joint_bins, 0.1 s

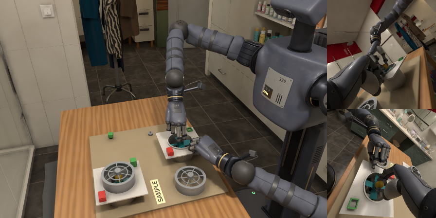R joints 109 46 -119 116 100 -35 -7, 462 -86 100, 0 -1 -100, 34 94 -1, 16, tips 14 31 124, 24 62 125, 6 63 125, -10 41 58, -22 41 53. L joints 19 39 -42 118 97 -24 -53, 436 -14 85, 26 -72 -64, -22 60 -77, 0, tips 21 -44 80, 17 -49 125, 6 -44 74, -10 -40 66, -22 -39 60. Torso joints 646. Base. Camera 837 703 757, -31 -79 -52, -93 37 -2

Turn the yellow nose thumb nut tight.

123 130 135 136 92 117 179 4 128 128 128 128 128 128 128 128 128 128 128 128 128 128 128 128 128 128 128 128 128 129 0 128 128 128 128 128 128 128 128 128 128 128 128 128 128 128 128 128 128 128
